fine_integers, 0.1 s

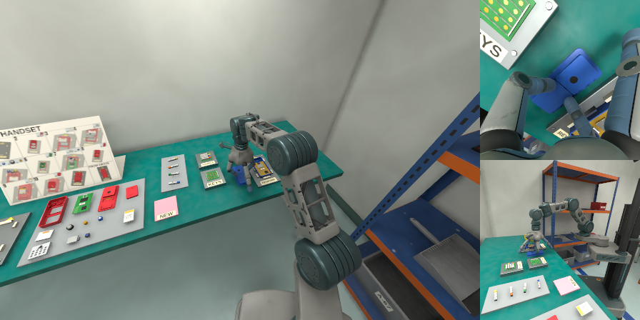R 607 279 29, 0 0 -100, 50 -87 0, 27, tips 0 -23 156, 116 0 144, 0 23 156, -115 0 145. Camera 22 178 649, 73 13 -67, 18 -98 0
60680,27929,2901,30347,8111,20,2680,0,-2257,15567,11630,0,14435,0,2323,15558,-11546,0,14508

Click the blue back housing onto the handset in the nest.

60684,27936,2938,30336,8106,-3,1180,0,-1956,15440,11026,0,14839,0,1472,15209,-10938,0,14910
